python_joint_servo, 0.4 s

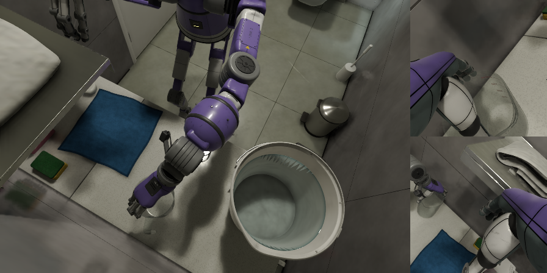R joints 164 29 -75 82 -87 109 -126, 474 -100 479, 0 0 -100, 100 0 0, 96, tips 15 -12 123, 21 106 124, 4 106 125, -13 107 122. L joints 121 9 -77 30 91 -60 -20, 745 62 135, 2 -2 -100, -79 61 -3, 96, tips 16 17 120, 21 -112 121, 4 -111 123, -13 -109 121. Torso joints 375. Camera 819 202 834, -38 -5 -92, -25 97 5
right.servo_j([2.855, 0.504, -1.305, 1.429, -1.520, 1.898, -2.195])
right.gripper.move(0.096)
right.move_thumb(0.015, -0.012, 0.123)
right.move_index(0.021, 0.106, 0.124)
right.move_middle(0.004, 0.106, 0.125)
right.move_ring(-0.013, 0.107, 0.122)
left.servo_j([2.111, 0.162, -1.336, 0.530, 1.588, -1.053, -0.347])
left.gripper.move(0.096)
left.move_thumb(0.016, 0.017, 0.120)
left.move_index(0.021, -0.112, 0.121)
left.move_middle(0.004, -0.111, 0.123)
left.move_ring(-0.013, -0.109, 0.121)
torso.move(0.375)

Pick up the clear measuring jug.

right.servo_j([2.856, 0.504, -1.305, 1.430, -1.520, 1.898, -2.194])
left.servo_j([2.122, 0.197, -1.361, 0.637, 1.549, -1.051, -0.218])
left.move_thumb(0.012, 0.009, 0.122)
left.move_index(0.020, -0.099, 0.125)
left.move_middle(0.005, -0.102, 0.125)
left.move_ring(-0.012, -0.102, 0.123)
